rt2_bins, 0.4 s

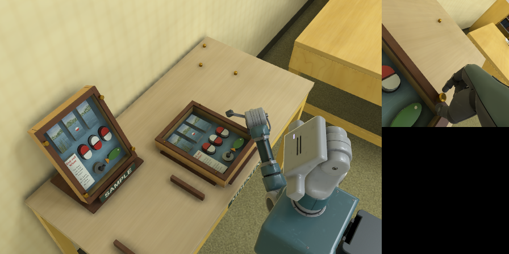R 415 -479 80, 1 -1 -100, 35 -94 1, 14, tips 15 26 125, 15 67 126, 7 44 66, -10 41 59, -22 41 53. Base. Camera 31 494 1326, 37 -52 -77, -81 -58 0

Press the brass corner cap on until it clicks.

0 124 137 142 131 128 128 214 128 128 128 128 128 128 128 127 133 128 128 129 128 128 131 128 128 128
